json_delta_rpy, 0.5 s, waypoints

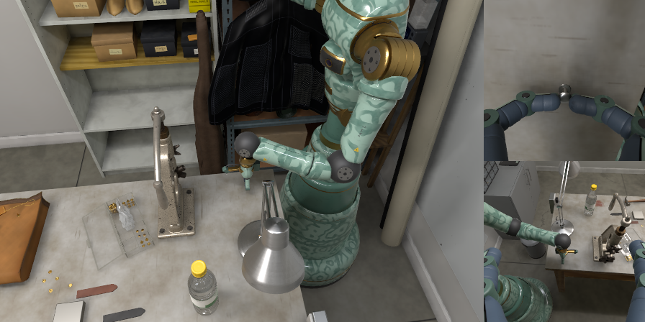R 358 -89 562, 0 87 -50, 100 2 5, 83, tips 0 -50 96, 0 49 97. L 351 150 6, 1 0 -100, -9 -100 0, 5, tips 0 8 83, 0 -7 84. Camera 489 750 832, -13 -64 -76, -98 20 1

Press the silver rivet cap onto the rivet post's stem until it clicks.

{"right": {"position": {"x": -0.1, "y": 0.2, "z": -0.3}, "rotation": {"roll": 0.0, "pitch": -0.1, "yaw": -0.1}}, "left": {"position": {"x": -0.3, "y": 0.2, "z": -1.0}, "rotation": {"roll": 0.0, "pitch": 0.1, "yaw": 0.0}, "grip": 0.04, "thumb": {"thumb_x": 0.0, "thumb_y": 0.0, "thumb_z": 0.1}, "index": {"index_x": 0.0, "index_y": 0.1, "index_z": -0.1}}}
